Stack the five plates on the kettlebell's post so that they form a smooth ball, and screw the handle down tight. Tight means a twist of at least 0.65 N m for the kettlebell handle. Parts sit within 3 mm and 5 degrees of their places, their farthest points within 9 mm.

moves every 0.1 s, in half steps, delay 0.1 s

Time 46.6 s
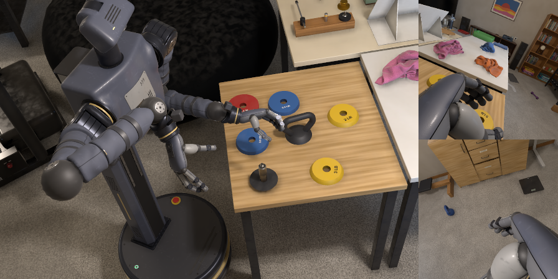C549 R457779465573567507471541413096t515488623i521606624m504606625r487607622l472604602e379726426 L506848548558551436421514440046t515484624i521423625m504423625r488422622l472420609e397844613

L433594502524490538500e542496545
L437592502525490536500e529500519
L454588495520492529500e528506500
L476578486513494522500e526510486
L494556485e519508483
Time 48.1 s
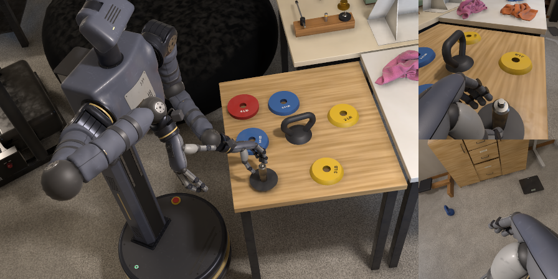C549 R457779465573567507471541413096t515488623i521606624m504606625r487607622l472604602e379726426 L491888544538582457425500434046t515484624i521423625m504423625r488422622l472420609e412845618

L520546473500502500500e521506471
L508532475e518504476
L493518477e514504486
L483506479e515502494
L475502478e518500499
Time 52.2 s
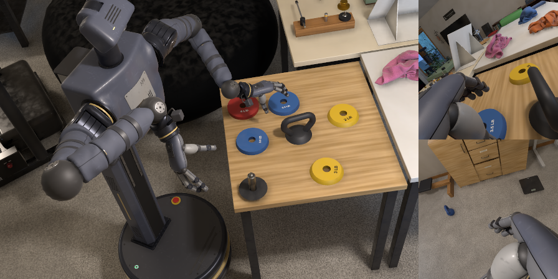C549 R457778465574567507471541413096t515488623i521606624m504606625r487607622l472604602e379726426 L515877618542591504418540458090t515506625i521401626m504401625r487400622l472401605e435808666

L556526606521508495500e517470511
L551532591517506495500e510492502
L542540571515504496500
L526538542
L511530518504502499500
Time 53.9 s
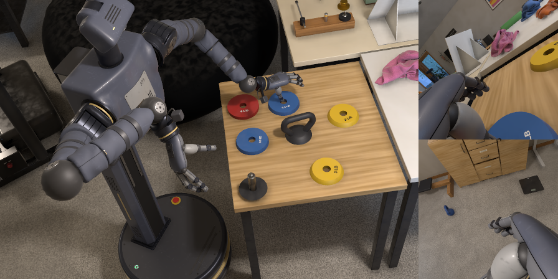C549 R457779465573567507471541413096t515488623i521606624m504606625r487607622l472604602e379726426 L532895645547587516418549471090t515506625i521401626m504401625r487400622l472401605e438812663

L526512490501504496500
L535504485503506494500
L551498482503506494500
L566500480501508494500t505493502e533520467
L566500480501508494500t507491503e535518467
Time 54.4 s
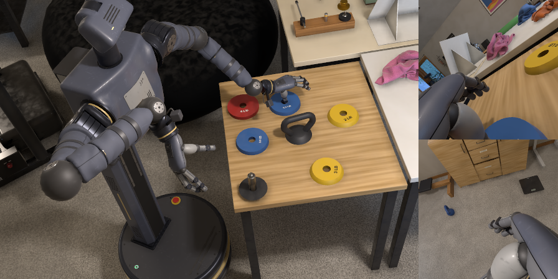C549 R456778465574567507472541413096t515488623i521606624m504606625r487607622l472604602e379726426 L540897643549586516418552475096t510513622i521401626m504401625r487400622l472401605e441818657

L557500483501506496500t508490503e529516470
L547500485501504496500t508490503e525516471
L541500486499504496500t509489503
L534500489498504498500t508489502
L528500490t507490502
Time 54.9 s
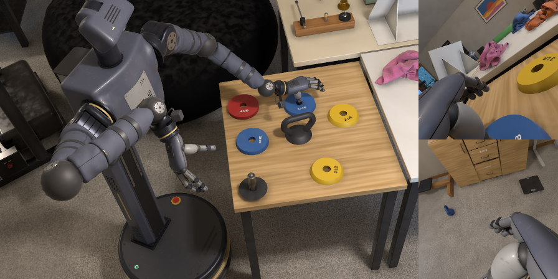C549 R457779465574567507471541413096t515488623i521606624m504606625r487607622l472604602e379726426 L554897638552584513418554480093t514508624i521401626m504401625r487400622l472401605e449821650

L517490495t505491501
L506478499500500498500t504493501
L500466502t503494501
L498462500
L498474500t499501500
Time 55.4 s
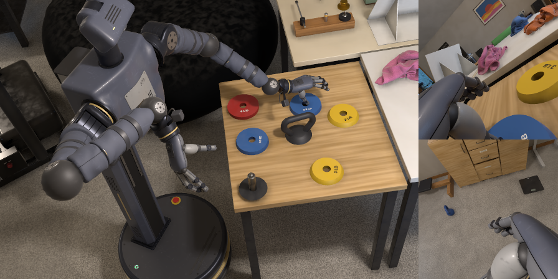C549 R457779465573567507471541413096t515488623i521606624m504606625r487607622l472604602e379726426 L557894637553584512418554481085t519501625i521401626m504401625r487400622l472401605e451820650

Lt496506499
hold
Lt497505499
hold
Lt499501500
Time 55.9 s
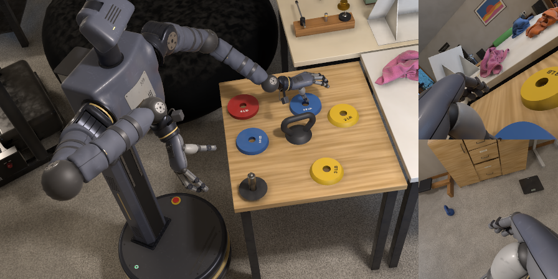C549 R457779465573567507471541413096t515488623i521606624m504606625r487607622l472604602e379726426 L557890637553584512418554481089t516505624i521401626m504401625r487400622l472401605e450818652

L498500502
hold
L500498502
hold
hold
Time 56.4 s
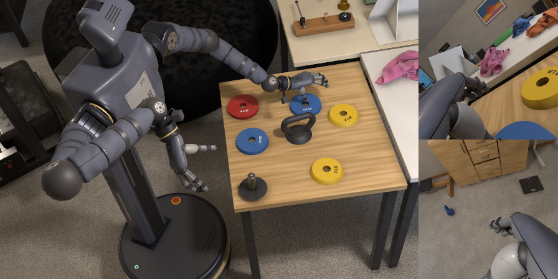C549 R457779465573567507471541413096t515488623i521606624m504606625r487607622l472604602e379726426 L557890638553584512418554481090t515506625i521401626m504401625r487400622l472401605e450818653

hold
L491498495
L480496487500500502500
L462490472499502504500
L444484459499502508500e485474532
L425480448498502510500e484466536
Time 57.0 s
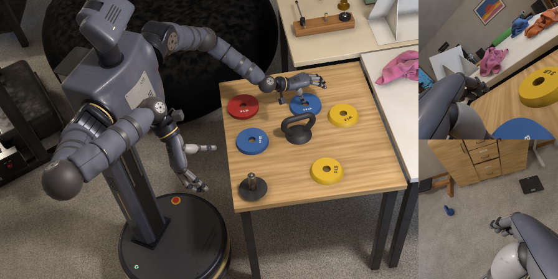C549 R457779465573567507471541413096t515488623i521606624m504606625r487607622l472604602e379726426 L552889634552585512417553481090t515506625i521401626m504401625r487400622l472401605e448817655

L414478440498504512500
L409478435498504512500
L409478435496502512500
L409476435496502512500e487482516
L409478435498504512500e490486513
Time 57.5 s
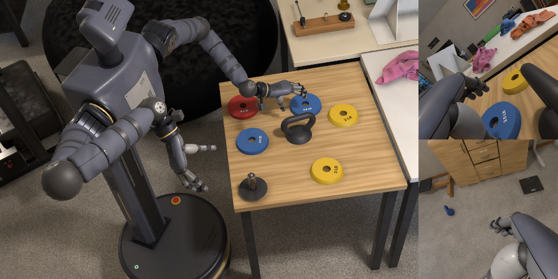C549 R457779465573567507471541413096t515488623i521606624m504606625r487607622l472604602e379726426 L529884618543590509412544482090t515506625i521401626m504401625r487400622l472401605e443809663

L409480435498504514500
L407486435498504514500
L409500435498504514500
L414516438498504514500
L437536452496502510500e477540478
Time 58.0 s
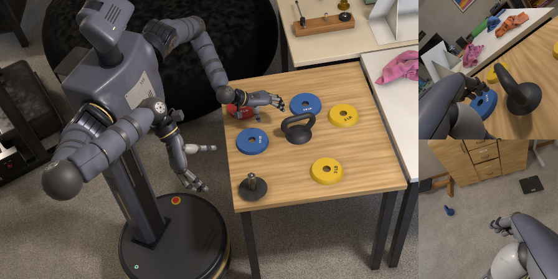C549 R457779465573567507471541413096t515488623i521606624m504606625r487607622l472604602e379726426 L504880601532594506407533485090t515506625i521401626m504401625r487400622l472401605e438811664

L459552467497502508500
L480548485
L495534495
L500516500
L500504500
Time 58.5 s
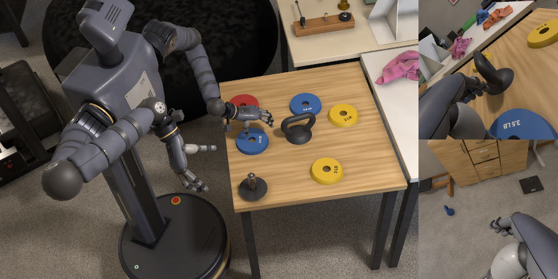C549 R457779465573567507471541413096t515488623i521606624m504606625r487607622l472604602e379726426 L494891593527596504405527486090t515506625i521401626m504401625r487400622l472401605e433819659

L500500500
hold
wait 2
L504508501
L510518502
L514530502
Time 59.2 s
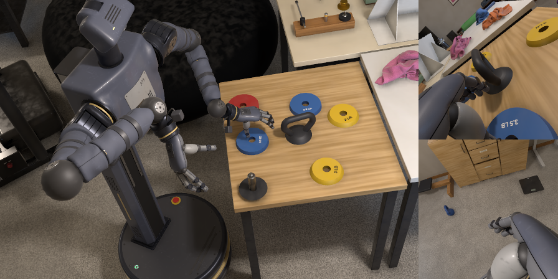C549 R457779465573567507471541413096t515488623i521606624m504606625r487607622l472604602e379726426 L494893593527596504405527486090t515506625i521401626m504401625r487400622l472401605e433820658

L516536502502500500500
L513534506502498500500
L512524512500494500500
L513512522500490498500
L513504530501488496500
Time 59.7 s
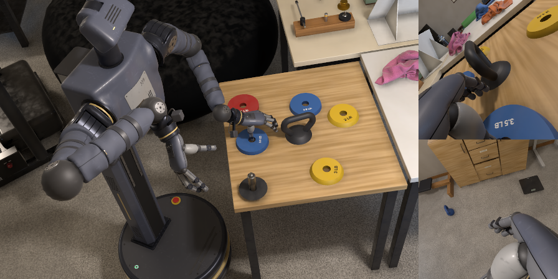C549 R457779465573567507471541413096t515488623i521606624m504606625r487607622l472604602e379726426 L498900595527596505405527483090t515506625i521401626m504401625r487400622l472401605e433823655

L517500537501486496500e505494505
L522498544501484496500
L525500546503484496500t492493501
L525500546505486497500t489489502
L522500540505488497500t488486503
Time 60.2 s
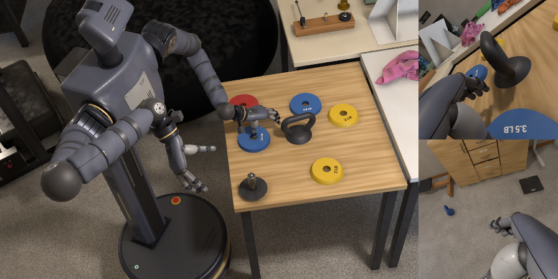C549 R457779465574567507471541413096t515488623i521606624m504606625r487607622l472604602e379726426 L503900604528596509409529470096t522515622i521401626m504401625r487400622l472401605e433823656

L517498531503492496500t488485503
L509490518503496496500t488484503
L504480511t490484502
L503468505t491485502
L502462502
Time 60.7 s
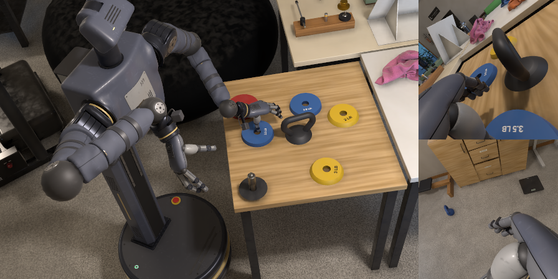C549 R457779465573567507471541413096t515488623i521606624m504606625r487607622l472604602e379726426 L505898609529595511412531465090t514506624i521401626m504401625r487400622l472401605e433822656

L500474502t496492501
Lt505506500
Lt507509499
Lt506509499
hold
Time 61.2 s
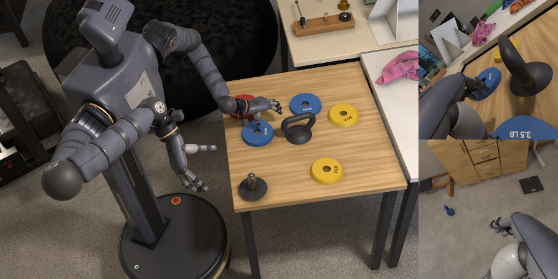C549 R457779465573567507471541413096t515488623i521606624m504606625r487607622l472604602e379726426 L505893609530595512412532466087t513502625i521401626m504401625r487400622l472401605e433820658

hold
L500500498t501501500
L502500498
hold
hold
hold
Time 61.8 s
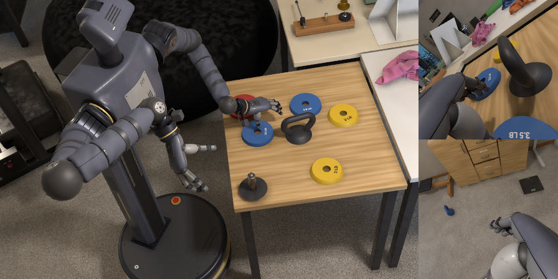C549 R457779465573567507471541413096t515488623i521606624m504606625r487607622l472604602e379726426 L505893609530595512412532466090t515506625i521401626m504401625r487400622l472401605e433820658

L503490496
L507476491500504498500e512492504
L515456480501508494500e517486507
L525440471502510490500e521486505
L537426457502512488500
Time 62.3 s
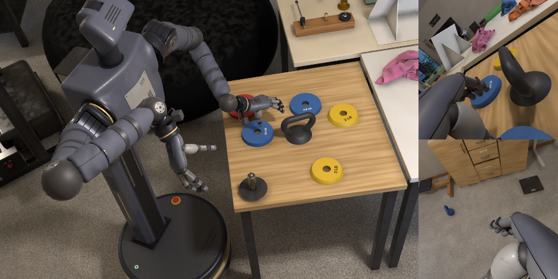C549 R457778465574567507471541413096t515488623i521606624m504606625r487607622l472604602e379726426 L507886606533594511411535469090t515506625i521401626m504401625r487400622l472401605e435818659

L549424443504516488500
L562438429504516488500
L569458420502514488500
L574482416502512488500e542542436
L576500415502510490500e544542426
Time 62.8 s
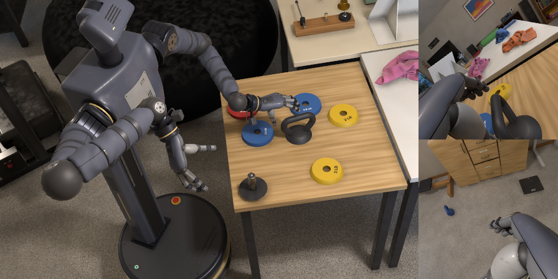C549 R457779465573567507471541413096t515488623i521606624m504606625r487607622l472604602e379726426 L523871588544589509412545482090t515506625i521401626m504401625r487400622l472401605e443822653

L576512413501510492500e541542415
L574522412501508494500e540536411
L574528414501508494500e541530407
L574530414499508494500e539522405
L574532414499506494500e540514401
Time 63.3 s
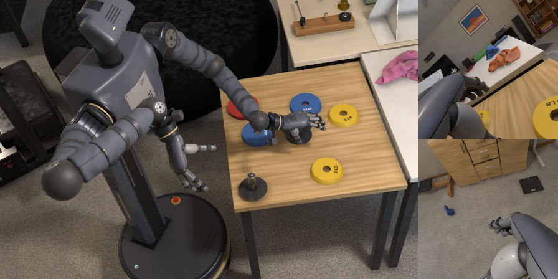C549 R457779465573567507471541413096t515488623i521606624m504606625r487607622l472604602e379726426 L544875565550586506414551490090t515506625i521401626m504401625r487400622l472401605e455832630

L571534418501506494500e540506399
L561540433501506496500
L546544452501504496500
L526540476
L511530492
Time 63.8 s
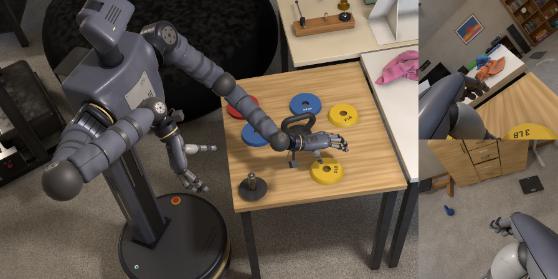C549 R457779465573567507471541413096t515488623i521606624m504606625r487607622l472604602e379726426 L561885546554584505416554494090t515506625i521401626m504401625r487400622l472401605e464833605

L504516501
hold
L500502502
hold
L500502502
L504510503
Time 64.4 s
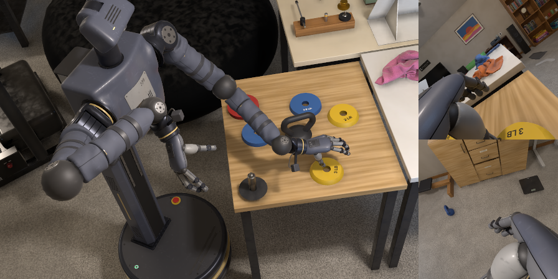C549 R457779465573567507471541413096t515488623i521606624m504606625r487607622l472604602e379726426 L562888546554584504416555494090t515506625i521401626m504401625r487400622l472401605e465833600

L510522504
L514532504
L514538502
L503532505
L489524504
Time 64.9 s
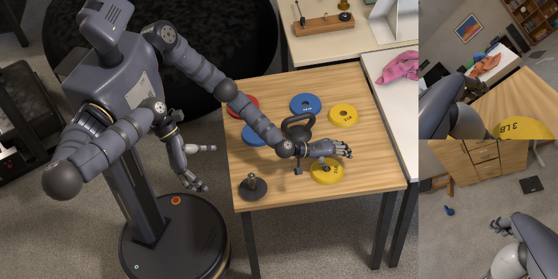C549 R457779465573567507471541413096t515488623i521606624m504606625r487607622l472604602e379726426 L564895547554584504416555494090t515506625i521401626m504401625r487400622l472401605e466832595

L474512508498500500500
L462504512
L443502517t499506498
L426504521502502502500t497512497
L413506527501502504500t495517496e459516571
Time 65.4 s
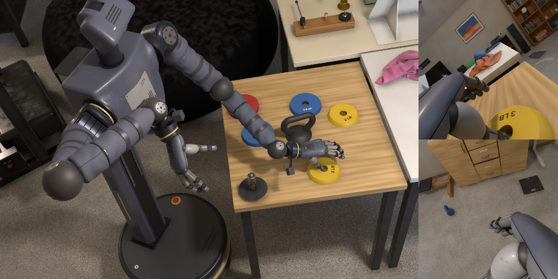C549 R458779465573568507471541413096t515488623i521606624m504606625r487607622l472604602e379726426 L556897550555584504417555493076t519492627i521401626m504401625r487400622l472401605e462835601

L408506530501502504500t494522496
L406510530500504510500t493524495
L408512530500504514500t492527494
L407512528501508516500t491527492
L405514526501514516500t491528491e467492570
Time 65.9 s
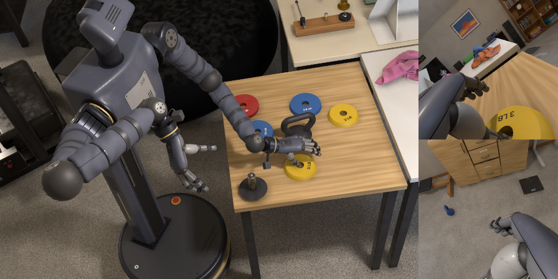C549 R457779465573567507471541413096t515488623i521606624m504606625r487607622l472604602e379726426 L534897556550587502413550495080t518496627i521401626m504401625r487400622l472401605e451838618

L405514524501518516500t491528491e473484573
L406514522503522517500t493527491e475480569
L402514519503524517500t493525491e476476565
L402514517503524517500t495522491
L404508518502522514500t497516493
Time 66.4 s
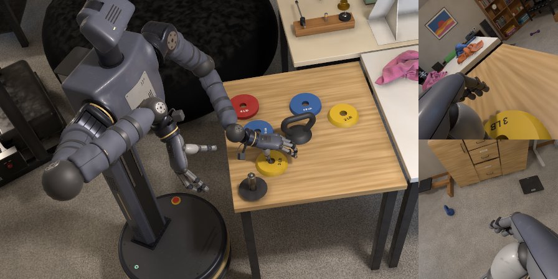C549 R458779465573567507471541413096t515488623i521606624m504606625r487607622l472604602e379726426 L511899561537593495408538511096t512512623i521401626m504401625r487400622l472401605e444834635

L404506518502518514500t499512495
L406506520504512515500t501508497
L409506522504506515500t502506497e480480535
L419504524502502512500t502506497
L428504519501502508500t503506497
